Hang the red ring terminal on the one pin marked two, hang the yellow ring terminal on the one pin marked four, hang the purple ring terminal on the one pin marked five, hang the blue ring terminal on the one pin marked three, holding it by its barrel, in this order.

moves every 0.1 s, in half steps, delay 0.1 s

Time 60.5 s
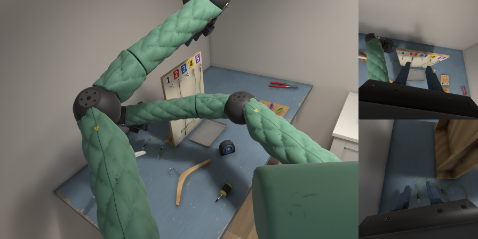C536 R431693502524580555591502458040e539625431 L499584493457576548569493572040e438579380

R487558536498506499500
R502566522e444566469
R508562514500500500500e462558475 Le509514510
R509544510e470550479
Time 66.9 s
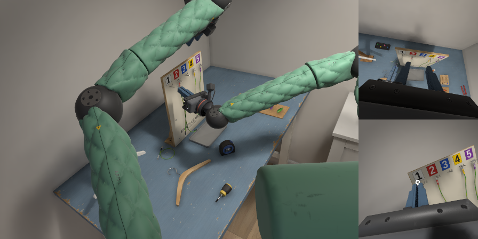C536 R487629484436479574573514567004e643599431 L500585493457576548569493572040e438579381

R571510568524480504500e574578491
R567510567519482503500e558570491
R557512576517486502500e532560498
R537510577513490501500e504548507
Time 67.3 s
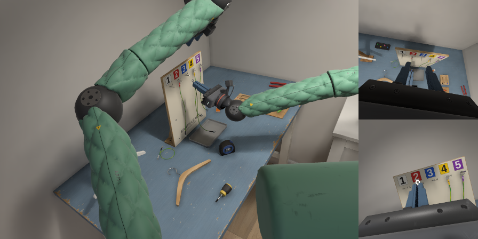C536 R502632499427467560562504578004e657611428 L500585493457576548569493572040e437579380

R500510562506494500500e470534520
R468506545504496501500e447522528
R458502528e445510527
R468500519
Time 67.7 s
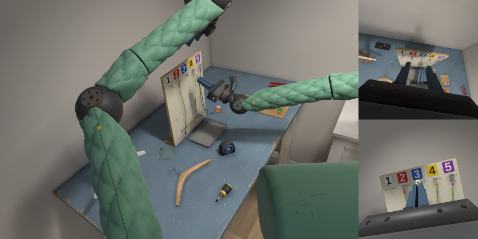C536 R501634512425464555559500581004e651614431 L500585493457576548569493572040e437579380

R484498508
hold
hold
hold
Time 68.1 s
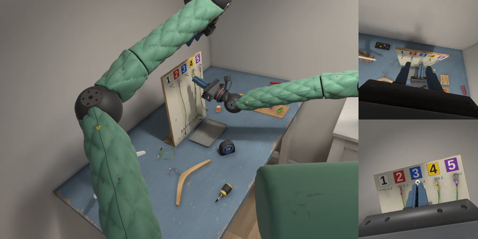C536 R498635514425464555559500581004e649615432 L500584493457576548569493572040e438579381

hold
hold
hold
hold
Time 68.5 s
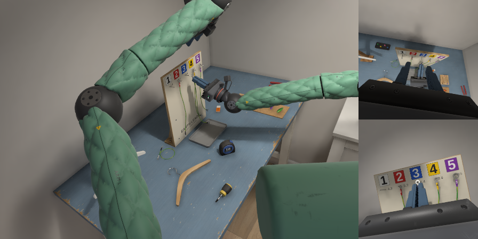C536 R498635514425464555559500581004e649615432 L500585493457576548569493572040e438579380

hold
hold
hold
R497496495
